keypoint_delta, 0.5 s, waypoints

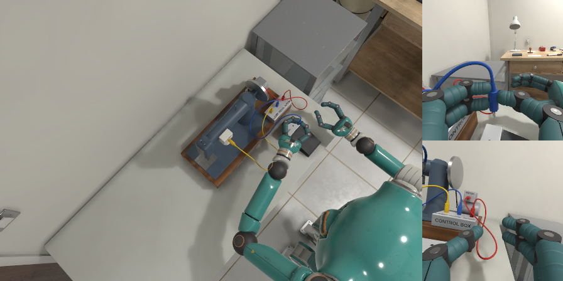R 394 1374 575, -73 -12 67, 67 -24 70, 26, tips 0 -22 145, 12 22 147, -12 21 147. L 287 1312 503, 45 4 89, 89 11 -45, 6, tips 0 13 129, 12 -10 130, -12 -10 130. Base. Camera 2295, -5 95 31, 100 6 0

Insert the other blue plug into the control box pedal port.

R541479527494513492498528504t500500500i500500500m500501500 L504565530500485500510491495t500491495i500507497m500508496 B500500500
